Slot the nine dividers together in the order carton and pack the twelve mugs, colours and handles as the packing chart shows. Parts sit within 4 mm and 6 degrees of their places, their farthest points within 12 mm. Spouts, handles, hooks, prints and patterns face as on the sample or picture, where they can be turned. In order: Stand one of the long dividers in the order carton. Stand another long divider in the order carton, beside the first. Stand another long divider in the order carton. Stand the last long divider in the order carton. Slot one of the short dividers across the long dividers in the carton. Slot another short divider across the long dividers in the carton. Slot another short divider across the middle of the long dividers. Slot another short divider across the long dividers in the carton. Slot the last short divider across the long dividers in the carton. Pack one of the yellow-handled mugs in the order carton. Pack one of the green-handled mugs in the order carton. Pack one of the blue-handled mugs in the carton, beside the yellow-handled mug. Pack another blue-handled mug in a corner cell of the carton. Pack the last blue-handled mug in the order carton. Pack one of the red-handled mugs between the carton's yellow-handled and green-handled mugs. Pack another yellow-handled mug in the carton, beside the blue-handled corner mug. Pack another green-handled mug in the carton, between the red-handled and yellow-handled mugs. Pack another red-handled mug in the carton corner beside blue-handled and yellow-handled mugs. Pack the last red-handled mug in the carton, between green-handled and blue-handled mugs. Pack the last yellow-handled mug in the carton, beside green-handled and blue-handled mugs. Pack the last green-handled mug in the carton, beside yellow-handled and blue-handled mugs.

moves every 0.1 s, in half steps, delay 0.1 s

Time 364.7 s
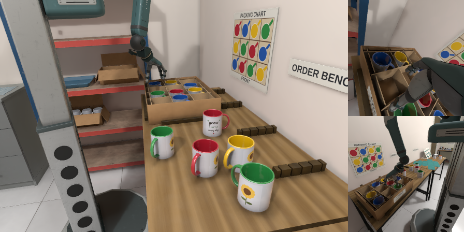C525 R469574539491599509575501567092t515493624i522600625m504600625e466436525

hold
hold
hold
hold
R505500494500502500500
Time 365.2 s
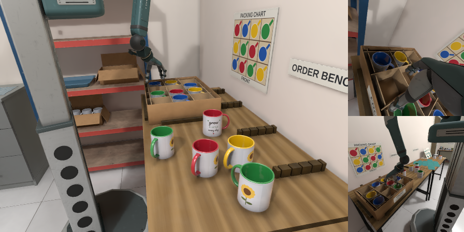C525 R469574539491599509575501567092t515493624i522600625m504600625e466436525

R516500485500506500500
R539502464498512499500
R558502441497518498500
R567504423497524498500
R570504412497526498500
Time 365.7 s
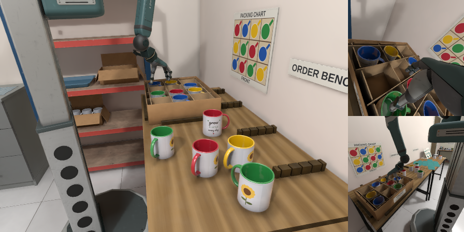C525 R479575530493599509582501558092t515493624i522600625m504600625e472436519

R566504407497528498500
R561504404495528496500
R555504399495526496500
R547504396495526496500
R540504393495528496500
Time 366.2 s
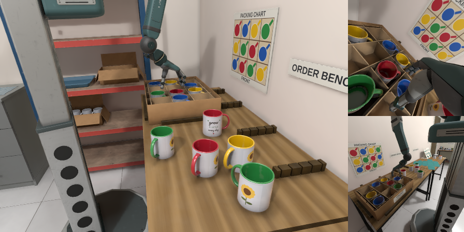C525 R496576505497600507594500535092t515493624i521600625m504600625e488437498

R534504391496528499500
R527504390494528498500
R519504390494526498500
R511504388494526498500
R505504389496528499500
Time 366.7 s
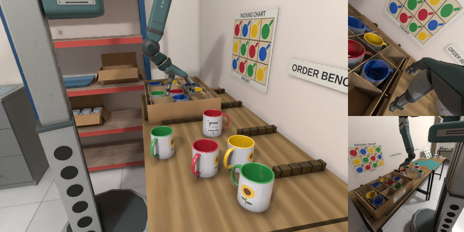C525 R504577473501600503600499507092t515493624i521600625m504600625e497439468

R498504389494528501500
R491504388494526501500
R483504393494526501500
R477504393494528501500
R470504396494528501500
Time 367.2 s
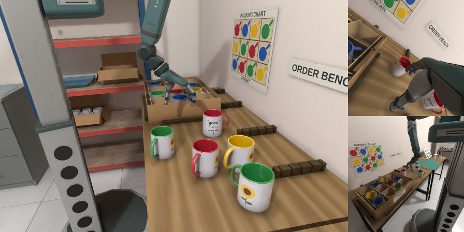C525 R502578447500600499599500484092t515493624i521600625m504600625e497440447

R463504398494526501500
R457504401494526501500
R453502405496526502500
R451502414496526502500
R452504427496522502500
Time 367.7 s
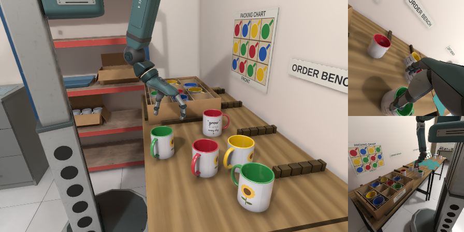C525 R490579419498600495590500457092t515493624i521600625m504600625e487442417

R464502451496514502500
R480500473497508500500
R492500487
hold
hold
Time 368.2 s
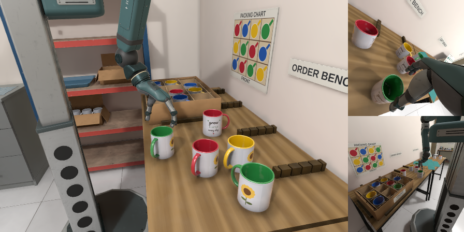C525 R485579411497600493587499451092t515493624i521600625m504600625e482443410

hold
R500520500
R500538500
R500542500
R500538500
R499530502
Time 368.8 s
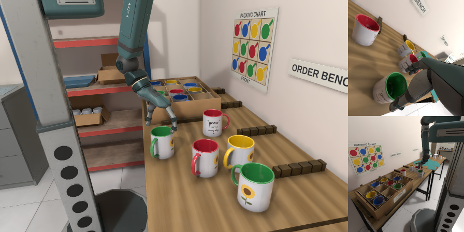C525 R485586411497600493587500451092t515493624i521600625m504600625e482449410

R499520502
R500510500
hold
hold
Rt500506500i500494500m500494500
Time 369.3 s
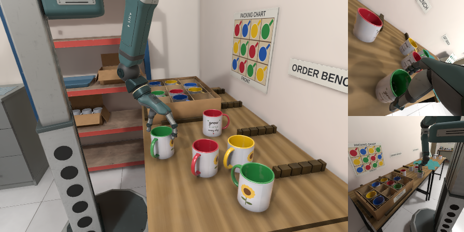C525 R485591411497600493587499451092t515493624i521600625m504600625e482454410

Rt500512500i500488500m500488500
Rt500511500i500488500m500488500
Rt500510500i500495500m500490500
Rt500512501i499493501m500499500
Rt501529500i499483501m500495500
Rt502541496i499474499m500490499
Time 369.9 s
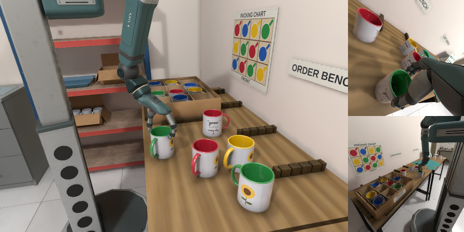C525 R485591411497600493587499451075t515501624i521592625m504590626e482454410

Ri499473499
Rt503539494i499471498m501486498
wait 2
R500494500
R500482500
R500458500
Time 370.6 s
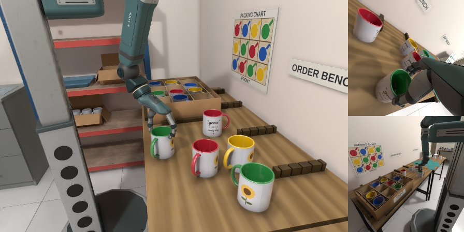C525 R485590411497600493587500451072t515504625i522592626m504590625e482454410

R500434500
R500412500
R500406500
R500412500
R500424503
